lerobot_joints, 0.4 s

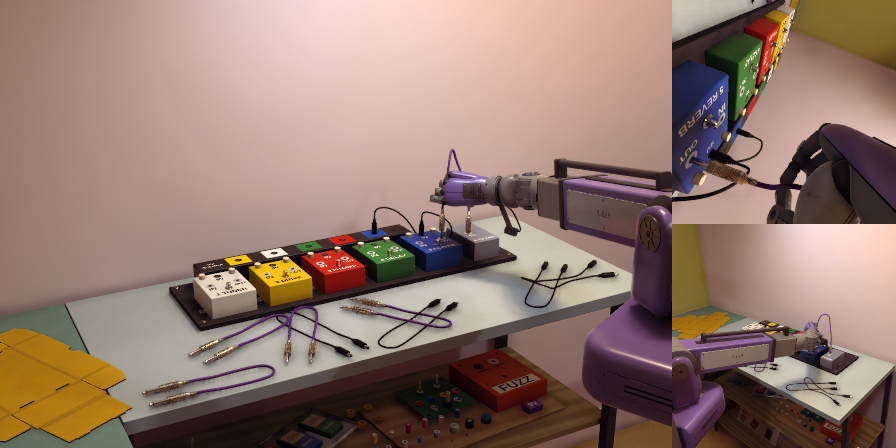R joints 36 79 88 90 -41 -169, 725 -325 158, 82 -48 -31, 55 82 16, 0, tips 18 38 104, 20 52 103, 7 33 70, -8 29 64, -17 31 56. Torso joints 650. Base. Camera -338 1301 797, 61 -72 -34, -77 -64 -2
{"j1.pos": 35.6, "j2.pos": 78.6, "j3.pos": 88.5, "j4.pos": 89.8, "j5.pos": -41.4, "j6.pos": -168.9, "grip.pos": 0, "thumb_x.pos": 17.6, "thumb_y.pos": 37.9, "thumb_z.pos": 103.8, "index_x.pos": 19.8, "index_y.pos": 52.2, "index_z.pos": 103.1, "middle_x.pos": 6.7, "middle_y.pos": 32.8, "middle_z.pos": 70.1, "ring_x.pos": -7.6, "ring_y.pos": 28.5, "ring_z.pos": 63.9, "little_x.pos": -17.2, "little_y.pos": 30.9, "little_z.pos": 56.4, "t1.pos": 649.6, "forward.pos": 0.0, "left.pos": 0.0, "turn_left.pos": 0.0}

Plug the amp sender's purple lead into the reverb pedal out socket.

{"j1.pos": 35.1, "j2.pos": 78.7, "j3.pos": 94.2, "j4.pos": 89.8, "j5.pos": -40.9, "j6.pos": -168.8, "grip.pos": 0, "thumb_x.pos": 18.7, "thumb_y.pos": 47.9, "thumb_z.pos": 97.7, "index_x.pos": 21.9, "index_y.pos": 42.1, "index_z.pos": 93.9, "middle_x.pos": 6.7, "middle_y.pos": 32.8, "middle_z.pos": 73.1, "ring_x.pos": -8.6, "ring_y.pos": 28.5, "ring_z.pos": 65.9, "little_x.pos": -16.2, "little_y.pos": 30.9, "little_z.pos": 59.4, "t1.pos": 649.4, "forward.pos": 0.2, "left.pos": 0.0, "turn_left.pos": 0.0}
